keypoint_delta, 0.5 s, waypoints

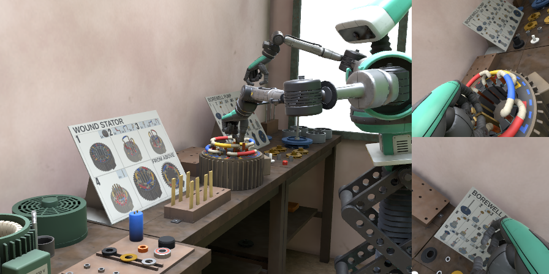R 224 185 2186, 11 99 -6, -88 12 46, 12, tips 18 28 107, 17 67 107, 7 43 74, -10 40 65, -22 39 59. L 110 340 1725, -7 99 11, 39 13 -91, 0, tips 17 -35 106, 19 -53 108, 6 -44 64, -10 -41 58, -22 -41 52. Base. Camera 1250, 0 18 98, 100 -1 0

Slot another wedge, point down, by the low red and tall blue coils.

R500500500504500498496501502t500500500i500500500m500500500r500500500l500500500 L500500500503501494497499508t500504500i499490500m500500508r500501506l501503504
